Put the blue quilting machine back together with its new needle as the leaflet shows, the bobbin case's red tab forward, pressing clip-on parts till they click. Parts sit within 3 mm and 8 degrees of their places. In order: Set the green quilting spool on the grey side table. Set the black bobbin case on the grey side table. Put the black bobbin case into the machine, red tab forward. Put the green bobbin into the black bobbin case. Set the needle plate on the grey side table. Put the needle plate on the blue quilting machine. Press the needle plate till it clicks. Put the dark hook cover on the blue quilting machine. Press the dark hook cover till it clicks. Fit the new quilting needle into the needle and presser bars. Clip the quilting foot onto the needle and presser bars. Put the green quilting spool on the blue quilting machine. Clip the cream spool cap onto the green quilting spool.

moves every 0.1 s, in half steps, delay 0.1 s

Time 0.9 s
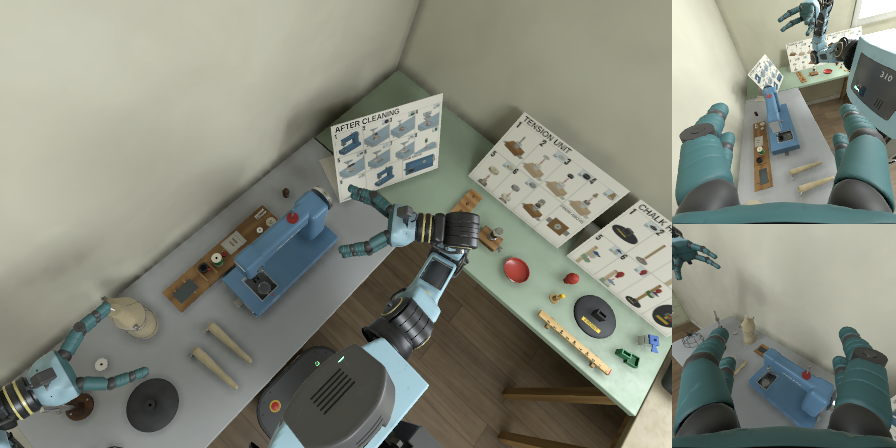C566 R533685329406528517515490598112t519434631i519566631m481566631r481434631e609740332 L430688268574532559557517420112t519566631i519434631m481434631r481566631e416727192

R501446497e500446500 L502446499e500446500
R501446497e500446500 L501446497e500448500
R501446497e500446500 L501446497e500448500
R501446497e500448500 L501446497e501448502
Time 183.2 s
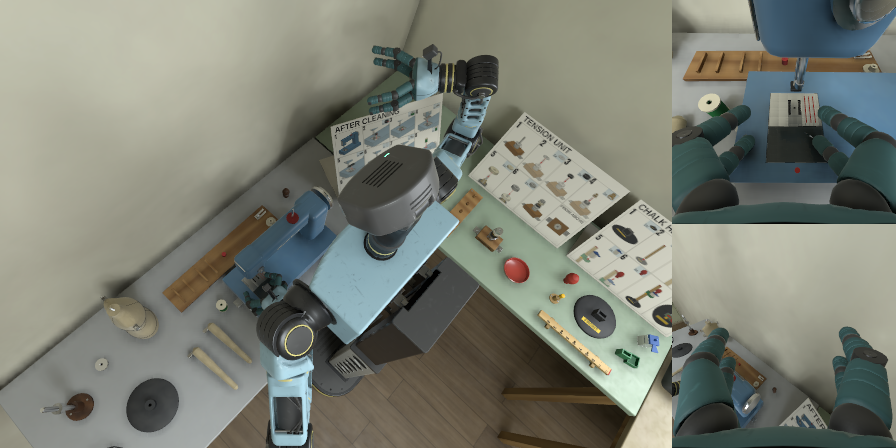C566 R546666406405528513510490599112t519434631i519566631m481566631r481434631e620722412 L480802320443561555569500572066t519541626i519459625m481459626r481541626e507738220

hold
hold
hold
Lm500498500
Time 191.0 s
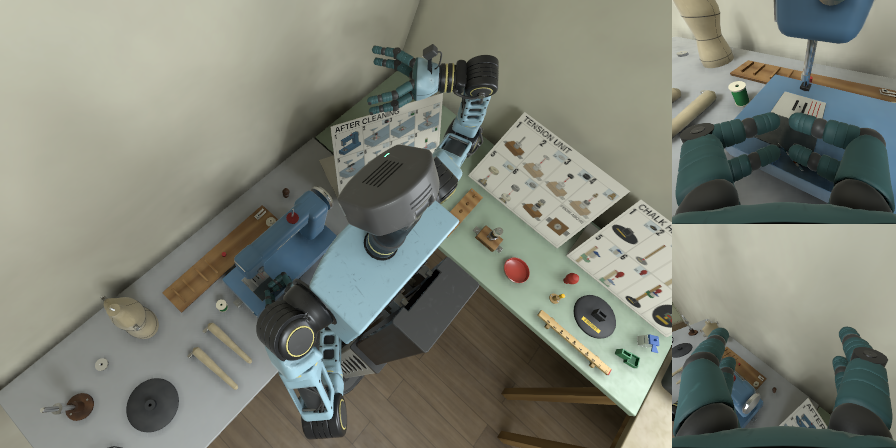C566 R546666406405528513510490599112t519434631i519566631m481566631r481434631e620722412 L486803319413537533535499594007t519512609i519489609m481489609r481513610e525746234

Lr500497498
Lr500498499
Lr500500501
hold
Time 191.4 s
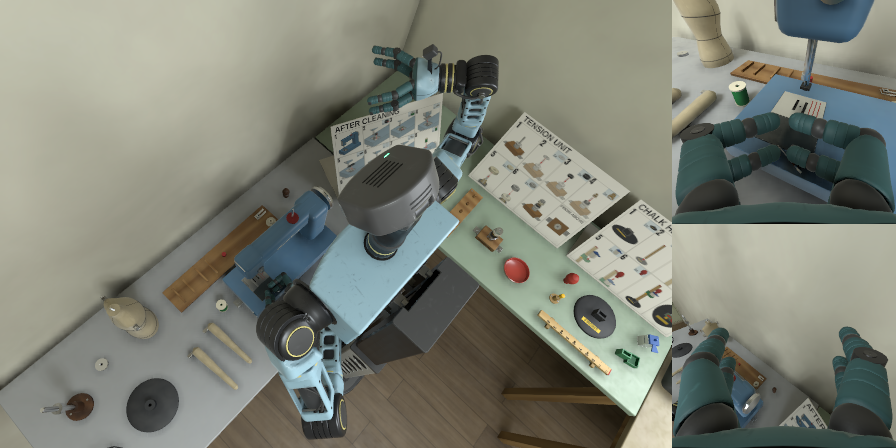C566 R546666406405528513510490599112t519434631i519566631m481566631r481434631e620722412 L486803319413537533535499593007t519512609i519489609m481489609r481510608e525746234

Lr500501501
Lm500499500
L499500498500510500500
L500502500500520500500
L500502500500530500500r500501501
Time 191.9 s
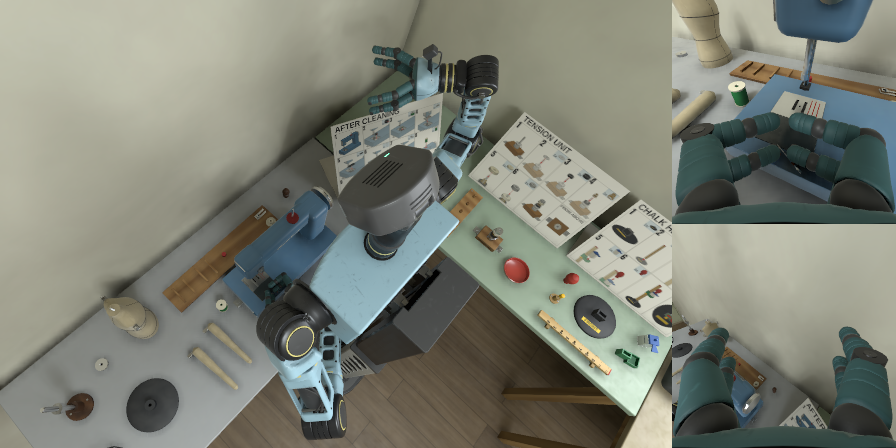C566 R546666406405528513510490599112t519434631i519566631m481566631r481434631e620722412 L486803319414538535538500593007t519512609i519489609m481489609r481511609e525746234

L501502502500536500500
L503502501500538500500
L503502501500538500500
L503502501500538500500
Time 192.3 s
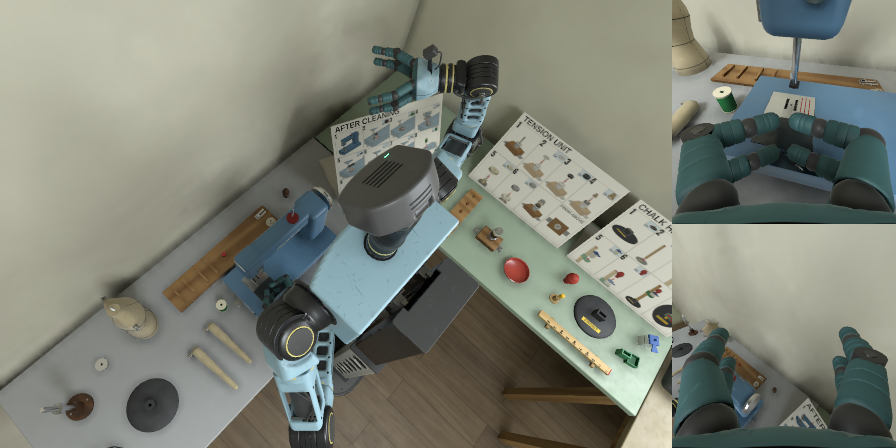C566 R546666406405528513510490599112t519434631i519566631m481566631r481434631e620722412 L486803320422538550554500584007t519512609i519489609m481488609r481511609e518744228

L503502501500538500500r500501500
L503502501500540500500
L503502501500540500500
L503502501500540500500r500501500
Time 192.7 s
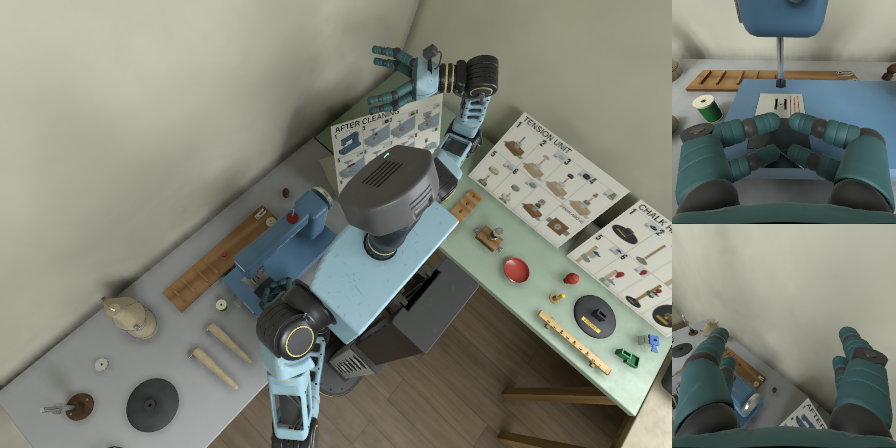C566 R546666406405528512510490599112t519434631i519566631m481566631r481434631e620722412 L487803321436538567572500569007t519512609i519489609m481488609r481512609e507740222

L503502501500538500500
L503502501500538500500m500500501
L503502501500538500500
L503502501500540500500
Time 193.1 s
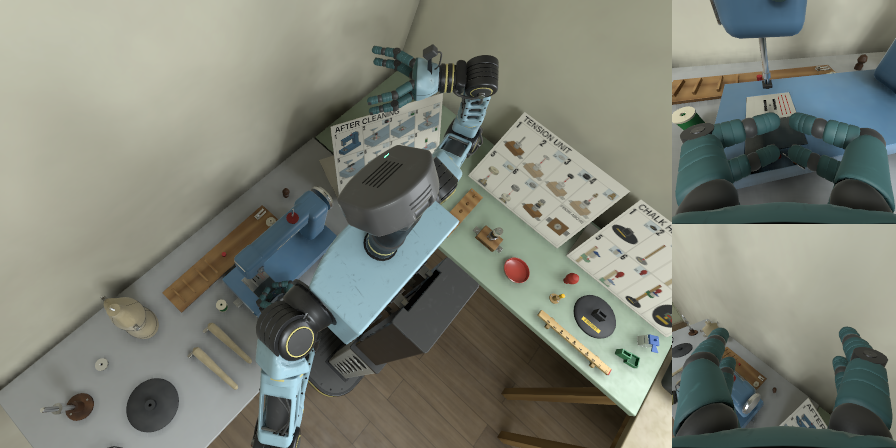C566 R546666406405528513510490599112t519434631i519566631m481566631r481434631e620722412 L488803322451538579585500553007t519512609i519489609m481488609r481512609e497737220

L503502501500538500500
L503502501500530500500
hold
hold
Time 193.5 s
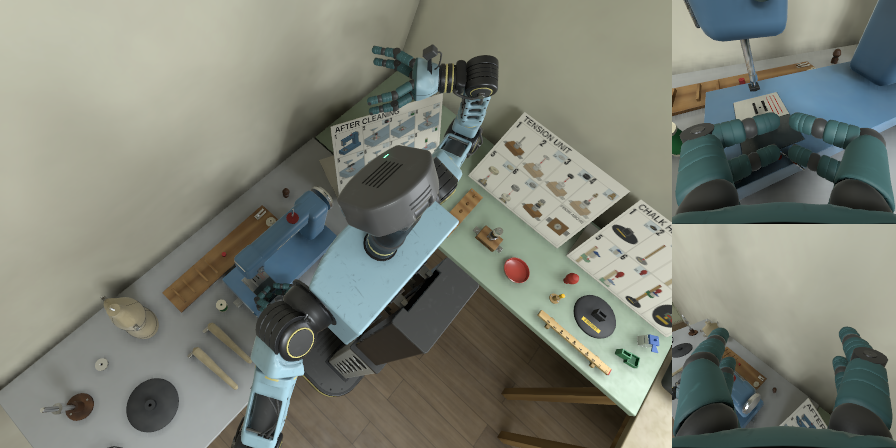C566 R546666405405528513510490599112t519434631i519566631m481566631r481434631e620722412 L489803322465538586593500538007t519512609i519489609m481489609r481512609e488734219

hold
Lr500500501
hold
Lr500500501
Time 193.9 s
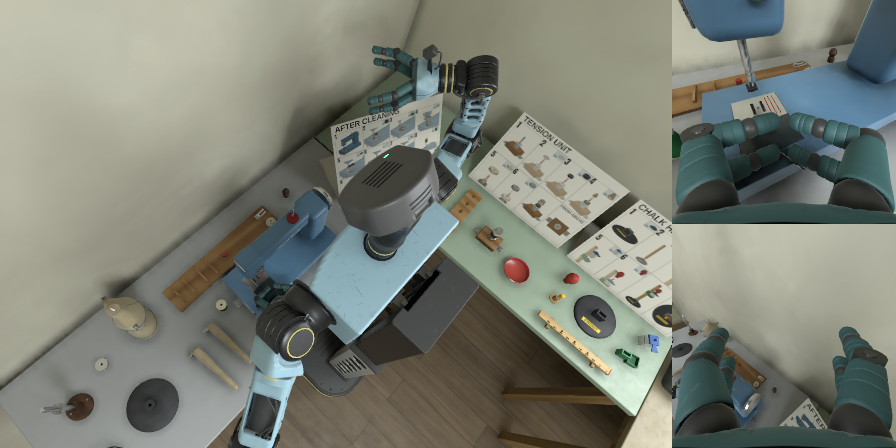C566 R546666405405528513510490599112t519434631i519566631m481566631r481434631e620722412 L489803322466538586593500537007t519512609i519489609m481489609r481512609e488734219

hold
hold
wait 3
L498502501501502502500
L501502502501510502500
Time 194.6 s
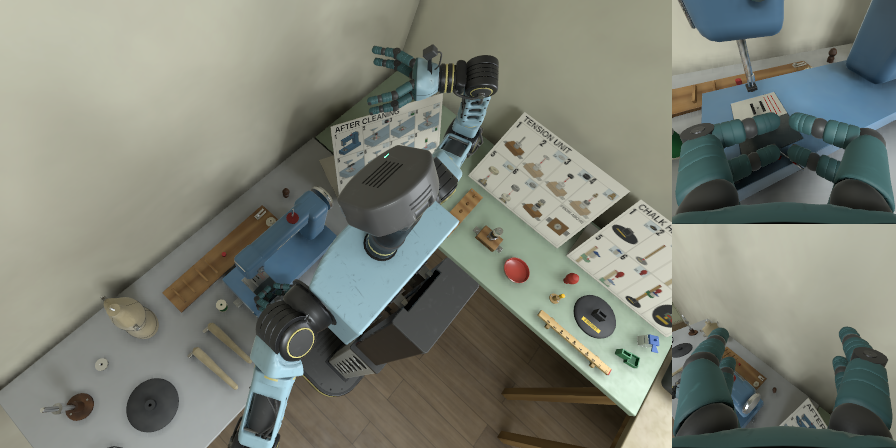C566 R546666405405528513510490599112t519434631i519566631m481566631r481434631e620722412 L489803322466538586593500536007t519512609i519489609m481489609r481512609e488734219

L502502504501520502500
L502502506500528500500
L502502506500532500500m500499501r500500501
L504502505502534499500
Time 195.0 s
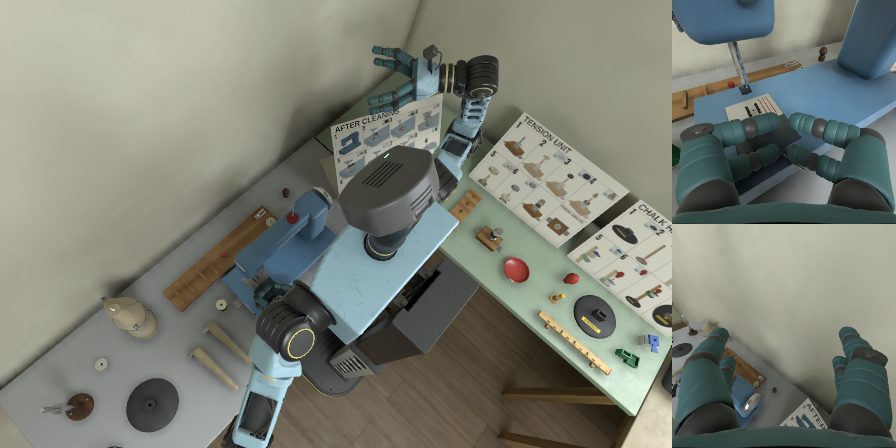C566 R546666405405528513510490599112t519434631i519566631m481566631r481434631e620722412 L490803323477538590597500525007t519512609i519489609m481489609r481511609e482732219

L504502505502534499500
L504502505500534500500r500501501
L506502504500534500500
L506502504500534500500
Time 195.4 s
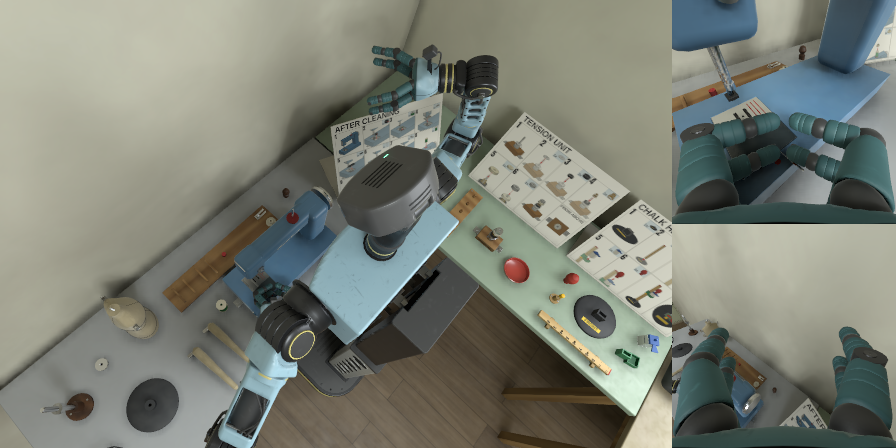C566 R546666405405528513510490599112t519434631i519566631m481566631r481434631e620722412 L491803323494538592600500507007t519512609i519489609m481489609r481510609e474729221

L506502504500534500500r500502501
L505502502500534500500
L505502502500532500500
L503498501
